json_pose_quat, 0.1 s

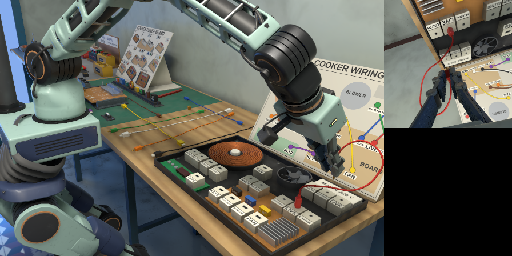R 371 -611 938, 59 -1 -81, 6 100 3, 11. Base. Camera -195 -942 1257, 53 76 -38, 82 -58 0
{"arm": {"position": [0.371, -0.611, 0.938], "rotation": [0.308, 0.032, 0.951, 0.003], "gripper": 0.011}, "base": [0.000, 0.000, 0.000]}

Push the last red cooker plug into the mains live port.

{"arm": {"position": [0.388, -0.613, 0.901], "rotation": [0.325, 0.016, 0.946, -0.004], "gripper": 0.000}}
